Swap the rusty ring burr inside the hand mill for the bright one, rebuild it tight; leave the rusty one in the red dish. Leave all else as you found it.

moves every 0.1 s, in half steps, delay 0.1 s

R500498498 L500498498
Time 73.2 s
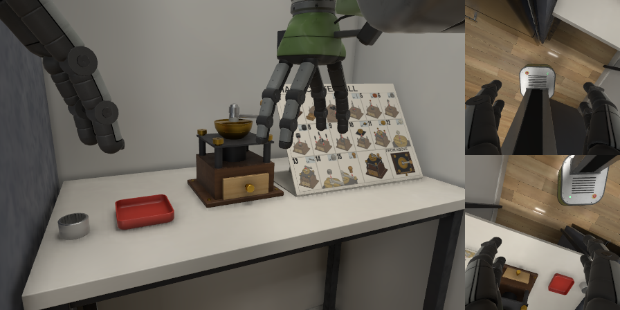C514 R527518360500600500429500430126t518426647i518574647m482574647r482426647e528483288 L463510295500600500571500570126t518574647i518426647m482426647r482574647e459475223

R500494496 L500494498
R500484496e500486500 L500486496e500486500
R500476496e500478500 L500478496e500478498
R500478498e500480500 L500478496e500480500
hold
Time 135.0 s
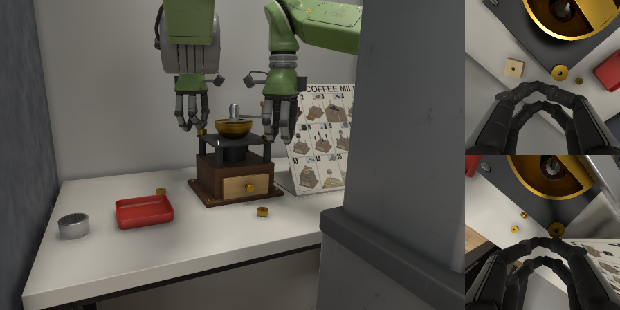C514 R526534423500600500542500591000t519491644i518501642m482505645r482495645e582481372 L476534458500600499461499408000t518498641i518491647m482495646r482505645e484488383

R523498554t500514493i500480488m500475485r500525485 L479500438t500500501i500514493m500513494r500487494
R530500570t500509496i500493496m500485492r500516492 L472502434t500508504i500505498m500503499r500497499
R529504555t500504498i500506502m500495497r500505497 L475510449t501505501i500518491m500514492r500485492
R523502524t500505499i500514507m500500499r500501499 L483514490t500494496i500537481m500525484r500474484
R505502473t501511495i500501501m500488493r500512493 L496508537t500485491i500536479m500530479r500469479
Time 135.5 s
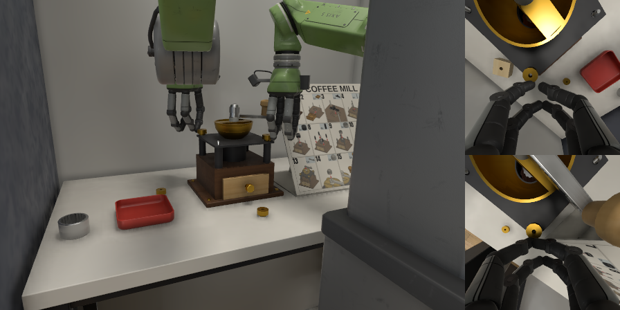C514 R531533433499600499542501591000t518485646i518495639m482506645r482494645e580480374 L470533446500600501462501407000t518502642i518491646m482495646r482506646e483492373

R484500434t500518492i500486492m500476486r500524486 L514500572m500530480r500469480
R469500432t500520490i500477485m500471482r500528482 L531498564i500530482m500530481
R467498459i500478486m500472483r500528483 L538494533t500484492
R482498498i500478486 L523496493i500531481
R505498534t500519491 L496498460t500487493i500527484m500527484r500473484
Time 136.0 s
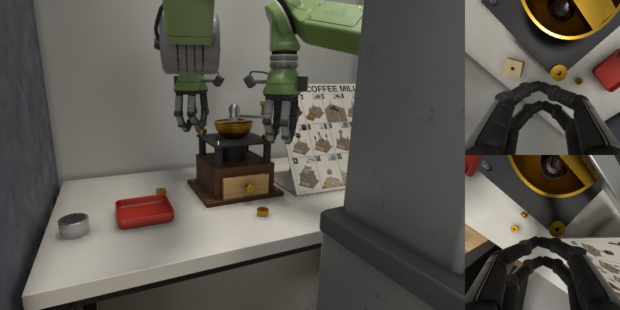C514 R526534422500600500542500591000t519489644i518499642m482505644r482495644e582481371 L475534458500600499461499408000t518501643i518492646m482495645r482505645e484488383

R522500556t500516492i500482489m500476486r500524486 L478500440t500494497i500518491m500518491r500482491
R528498566t500510495i500493496m500485492r500515492 L472502431t501503501i500508497m500507497r500492497
R526500553t500505498i500506503m500495498r500505498 L479508450t501508503i500505499m500504499r500496499
R517502515t500501500i500510504m500499500r500500499 L485508493t501499499i500515492m500514492r500485492
R503502469t500507497i500497498m500488494r500512494 L497504540t500488493i500525485m500526484r500474484
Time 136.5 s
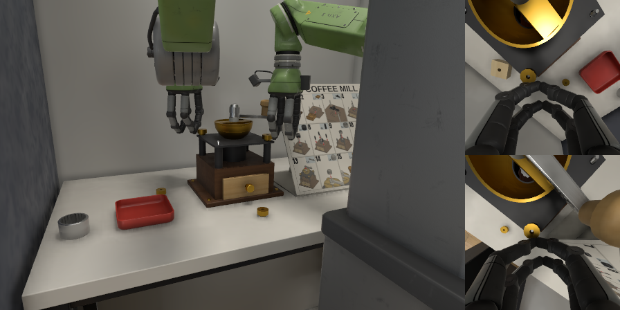C514 R532533433499600499542501591000t518488645i518498641m482506645r482494645e580480373 L470533446500600501462501408000t518503643i518492647m482494646r482506646e483492374

R482500433t500516492i500484490m500476486r500524486 L517500569t500483490i500530480m500531479r500469479
R469500432t500520489i500477485m500472482r500529482 L534496563t500483491i500529481m500530480r500469480
R467498459t500519490i500478486m500472483 L537494535i500530481
R481498500r500528483 L522496495m500531481
R504498535 L497500458t500490495i500522487m500523487r500477487
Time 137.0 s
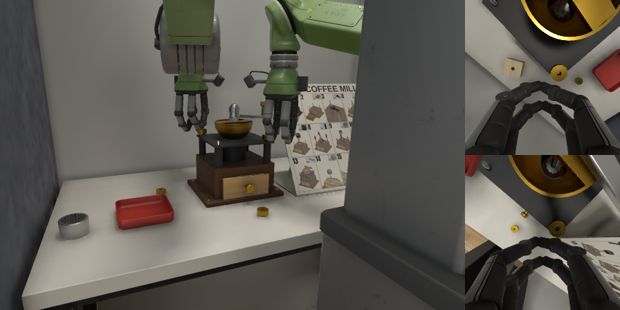C514 R526534422500600500542500591000t518489645i518499642m482505644r482495644e582481371 L475533458500600499461499408000t518501643i518493646m482495645r482505645e484488383

R522500556t500513494i500486493m500480489r500520489 L478500437t500497499i500512494m500513494r500487494
R529500564t500507497i500498499m500490495r500510495 L472502431t500505503i500504499m500503499r500497499
R529502553t500503500i500510505m500499500r500501500 L479506450t501504501i500510496m500508496r500492496
R520504521t500504499i500512506m500499500r500501500 L485508493t501493495i500522488m500520488r500480488
R502504473t501510496i500496498m500488494r500512494 L496504542t500483489i500530480m500531479r500469479
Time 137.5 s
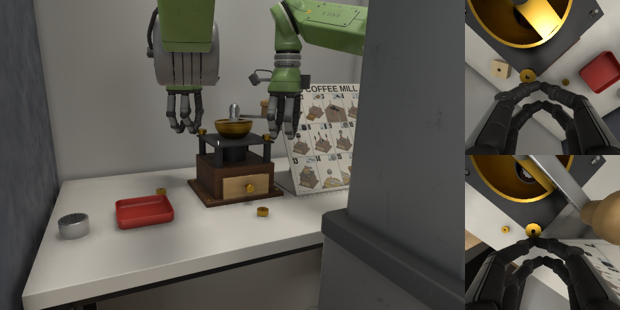C514 R532533432499600500542501591000t518486646i518499642m482507645r482494645e580480373 L470533445500600501462501408000t518503644i518492647m482494646r482506646e483492374

R481502435t500518491i500481488m500476485r500524485 L516500573t500483490i500530481m500530480r500469480
R469500432t500519490i500476484m500471482r500529482 L533496565t500484491m500530481
R468498457t500518491m500472483 L537494532t500484492
R480496497t500518491i500477485 L522496490t500504504i500502501m500500501r500500501
R503498533 L497498458m500499501r500501501
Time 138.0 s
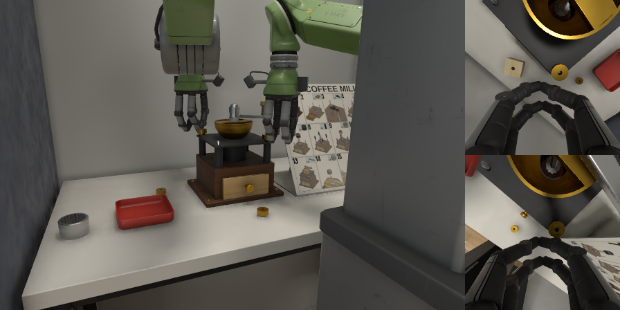C514 R526534422500600500542500591000t518490644i518500643m482505644r482495645e583481371 L475534458500600499461499408000t518502643i518492646m482495645r482505645e484488383

R522498556t500512494i500484491m500480489r500520489 L478500440t500507502i500501500m500499500r500501500
R529500567t500506497i500496498m500490495r500510495 L473504429t501502499i500512494m500509495r500491495
R525500555t500502499i500509504m500499500r500501500 L477508449t502493495i500524486m500521488r500478488
R517502515t500499500i500509504m500499500r500501500 L485510491t501481489i500539476m500531480r500469480
R504500467t501508497i500496498m500488494r500512494 L495500539i500531481m500530481r500470481
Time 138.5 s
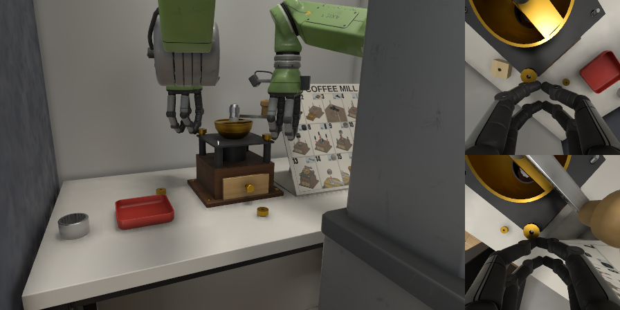C514 R531534433499600499542501591000t518487645i518499643m482506645r482494645e580480374 L470534446500600501462501408000t519504644i518494646m482495645r482505645e483492374

R482500433t500517492i500481488m500476486r500524485 L517498569i500530481
R476500432t500519490i500476484m500471482r500529482 L527496563
R487500459t500518490 L518496532
Rt500518491i500477485 Li500531481m500530482
Lt500489494i500523487m500522488r500478488
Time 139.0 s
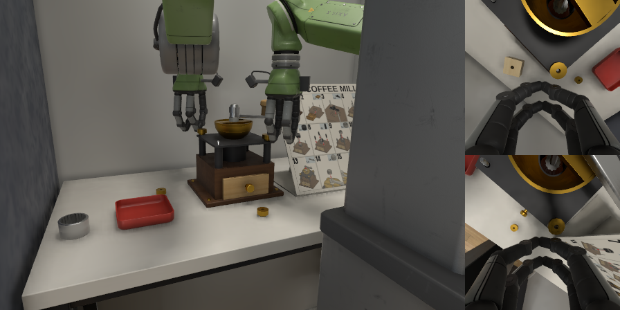C514 R529534422500600500542500591000t518490644i518500643m482505644r482495645e584481369 L473534458500600499461499408000t519503644i518494646m482495645r482505645e483488384

R498498499t500512494i500484491m500480489r500520489 Lt500496498i500513494m500512494r500488494
Rt500504498i500494497m500490495r500511495 Lt500502501i500503499m500502499r500497499
Rt500498501i500503502m500499500r500501500 L500498500t500502501r500498499
Rt500498501m500499500 L500498500i500502499
R498498499m500499499r500501499
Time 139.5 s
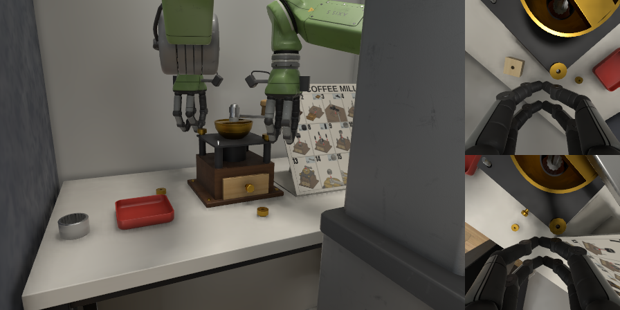C514 R528534422500600500543500591000t518488645i518502644m482506645r482494646e584481370 L473534458500600500461500408000t519506645i518493647m482494646r482506646e483488384

Rt500503498i500496497m500494496r500506496 Li500503498
Rt500512494i500484491m500482490r500518490
Rt500519489i500475483m500473482r500527482
Rt500512494i500484490m500482489r500519489
Rt500504498i500494497m500492496r500508496
Rt500497501i500504502m500502501r500499501
R498500496t500497501i500504502r500498501 L504500498
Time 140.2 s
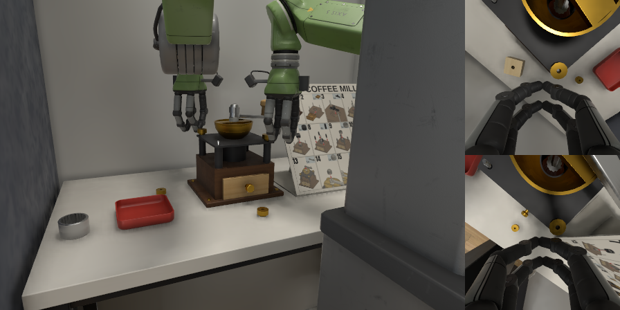C514 R528534422500600500542500591000t518489645i518501643m482506644r482494645e584481370 L473534458500600500461500408000t519507645i518493646m482494646r482507646e483488384

R486500496r500499500 L516500500i500504499
R481500505t500505498i500494497m500493496r500507496 L521498492
R498498529t500514493i500481489m500481489r500519488 L504498467
R520498552t500519490i500475483m500475483r500526483 L482500445
R529498564t500515493i500486491m500481489r500519489 L475502430t500501500i500505498m500504498r500495498
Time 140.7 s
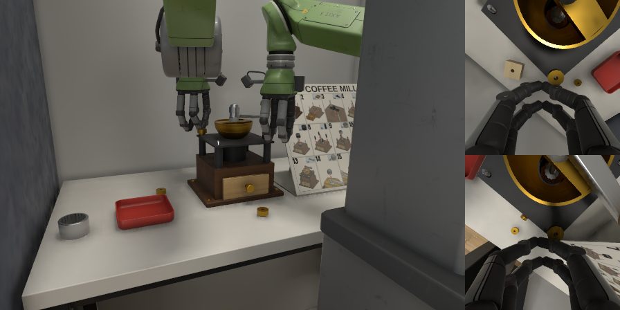C514 R527533426499600499542501591000t518485645i518494640m482505643r482495643e581481372 L473533454499600501461501408000t518503644i518491647m482494646r482507646e484490379

R529502560t500510496i500499499m500491495r500509495 L478506440t501494496i500519490m500516491r500484491
R522502532t500505499i500511506m500501501r500499501 L484506481t500484491i500532481m500527483r500473483
R509504489t501507498i500503502m500495498r500506498 L488504530t500482490i500530480m500529481r500471481
R488502446t501514494i500489494m500482491r500518491 L509502566m500529482r500471482
R470500430t500520490i500479486m500473484r500527484 L528498569t500482490
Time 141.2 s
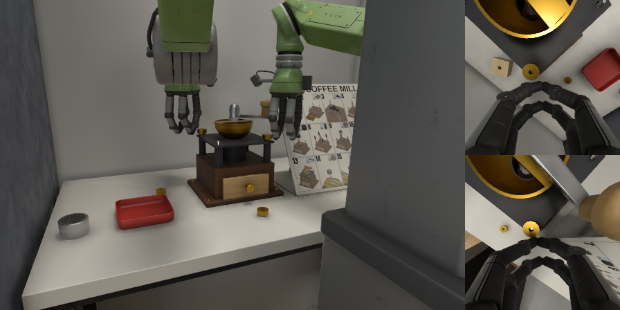C514 R531534429500600500542500591000t519489645i518499642m482506643r482495644e582481371 L470534453500600500461500408000t518504644i518494646m482495645r482505645e482490379

R467498447 L538494542i500530481m500529482r500471482
R475498483t500519490m500474485r500527484 L528496503r500470482
R497498524i500479487m500474485 L506498466t500487493i500525485m500524486r500476486
R518498551t500515492i500484491m500479489r500522488 L482500445t500494497i500515492m500514493r500485493
R527498563t500508496i500494497m500488494r500512494 L472502434t500502500i500505497m500504498r500495498
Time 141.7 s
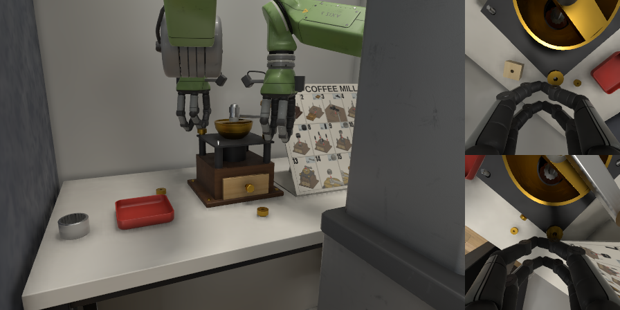C514 R528533426500600499542501591000t519486646i518494640m482505644r482495644e581481372 L473533454499600501461501408000t517501643i518492647m482495645r482505645e484490379

R529502560t500504499i500508504m500498500r500502500 L477508439t501506502i500504498m500502499r500498499
R522504532t500505499i500513506m500501500r500499500 L484506481t501500500i500511495m500510495r500490495
R509506489t500509497i500502501m500492497r500508496 L489504529t500489495i500522488m500523488r500478488
R487502448t500516493i500486492m500480489r500521489 L509502566t500482490i500530481m500530481r500470481
R472500431t500520490i500476484m500472483r500528483 L527498571t500482490
